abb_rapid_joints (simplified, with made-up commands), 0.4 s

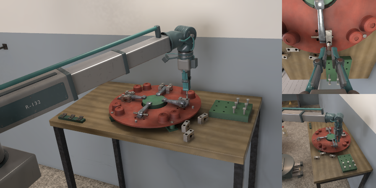R joints 29 96 189 184 0 -96 61, 777 -398 945, 0 0 -100, 100 1 0, 12. Torso joints 597. Camera -374 -805 1468, 80 44 -41, 45 -89 -9
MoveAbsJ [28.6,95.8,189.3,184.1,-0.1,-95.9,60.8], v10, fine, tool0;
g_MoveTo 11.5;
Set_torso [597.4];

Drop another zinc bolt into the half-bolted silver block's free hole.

MoveAbsJ [28.6,95.2,188.8,183.6,-0.1,-95.2,60.9], v20, fine, tool0;
g_MoveTo 0.0;
